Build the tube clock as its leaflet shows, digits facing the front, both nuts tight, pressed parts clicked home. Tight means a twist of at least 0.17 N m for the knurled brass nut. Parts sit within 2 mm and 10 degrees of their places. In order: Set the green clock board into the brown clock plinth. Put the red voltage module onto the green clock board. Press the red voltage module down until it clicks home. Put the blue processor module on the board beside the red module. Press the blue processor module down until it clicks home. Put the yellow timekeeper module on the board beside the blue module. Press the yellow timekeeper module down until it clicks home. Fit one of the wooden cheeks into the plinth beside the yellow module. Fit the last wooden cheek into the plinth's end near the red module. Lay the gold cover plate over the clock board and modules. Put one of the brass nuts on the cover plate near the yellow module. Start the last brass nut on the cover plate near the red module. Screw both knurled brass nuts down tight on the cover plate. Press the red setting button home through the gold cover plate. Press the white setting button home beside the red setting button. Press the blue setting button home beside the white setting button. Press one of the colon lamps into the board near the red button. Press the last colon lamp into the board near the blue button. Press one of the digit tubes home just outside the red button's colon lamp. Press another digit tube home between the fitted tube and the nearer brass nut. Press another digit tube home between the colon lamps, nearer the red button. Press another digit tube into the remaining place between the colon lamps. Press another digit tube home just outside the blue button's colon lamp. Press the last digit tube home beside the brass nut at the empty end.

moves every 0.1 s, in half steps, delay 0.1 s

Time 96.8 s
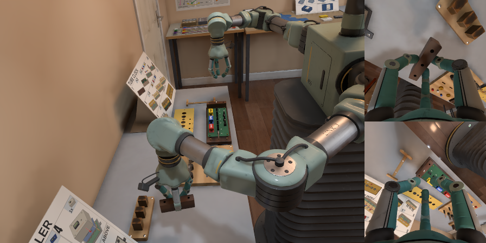C533 R532636551500600500513500401025t500480647i518510646m482510647e591586588 L487654388500600500407500538027t500521645i521488647m483491645e539599341

L551486631500508500500
L551490631500508500500
L552494629501508498500
L551498631501508498500e460520585
L552500629501508498500
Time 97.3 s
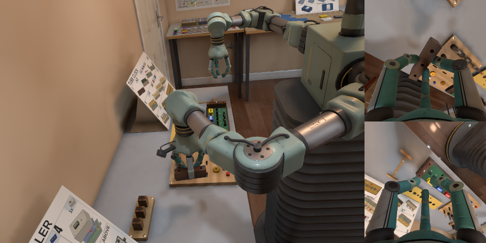C533 R532636551500600500513500401025t500480647i518510646m482510647e591586588 L497653413500600499410500543027t500521645i521488647m483491645e532600354

L552500629501508498500
L552502629502506501500
L552504629502508501500
L552504629502508501500
L549506630500508500500t500498500i492505497m505498499
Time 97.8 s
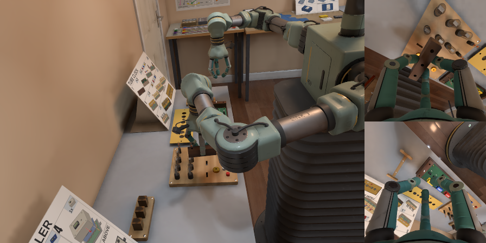C533 R532636551500600500513500401025t500480646i518510646m482510647e591586588 L507654440500600500412500548027t500521645i521488647m483491645e525603375

L549506630500508500500e488516622
L550510628t500497499i492504497m504502498
L552512626503508500500
L549518622503506500500
L547524616502508501500m504500499e512508613
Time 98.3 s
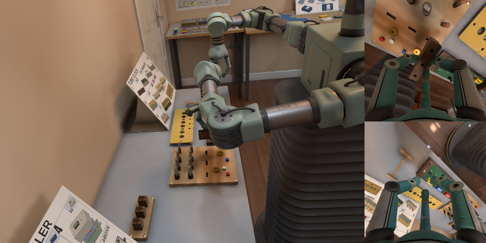C533 R532636551500600500513500401025t500480647i518510646m482510647e591586588 L518656467500600500415500552026t500520646i520488647m483492645e525606400

L536528590e513506591
L525528560i493505497
L512520528
Lt500498499
Lm505499499
